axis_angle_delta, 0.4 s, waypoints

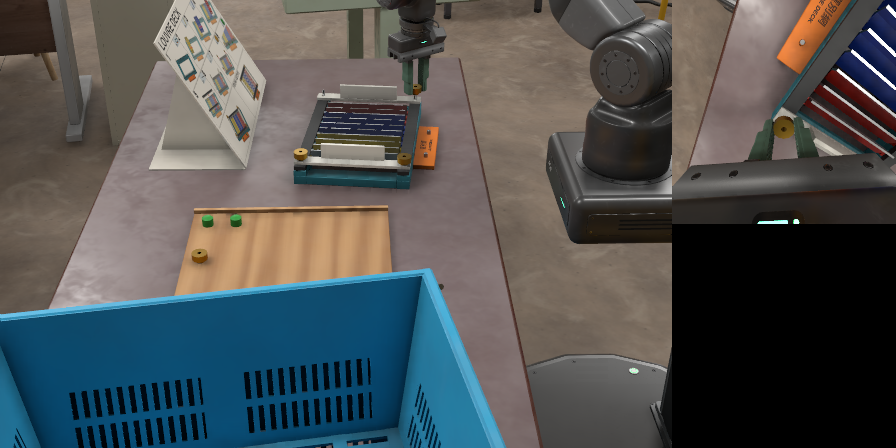R 393 -436 72, 0 0 -100, 85 53 0, 24. Base. Camera 516 1531 951, 2 -85 -53, -100 -1 -2

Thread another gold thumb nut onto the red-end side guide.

position: 0.0 0.0 -0.8; gripper: 0.0
base: 0.0 0.0 0.0
